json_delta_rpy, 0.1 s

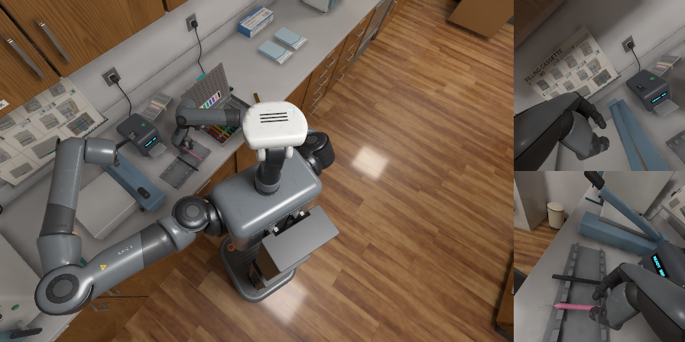R 545 98 49, -18 -22 -96, -2 98 -22, 3, tips 17 32 124, 25 60 125, 6 44 75, -13 40 67. L 459 369 312, 0 0 -100, -90 -43 0, 5, tips 16 -31 123, 25 -61 125, 6 -44 75, -13 -40 67. Base. Camera -150 187 1121, 36 -26 -90, -52 -85 4

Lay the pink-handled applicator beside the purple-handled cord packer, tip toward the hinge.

{"right": {"position": {"x": 0.4, "y": 0.1, "z": -1.6}}}
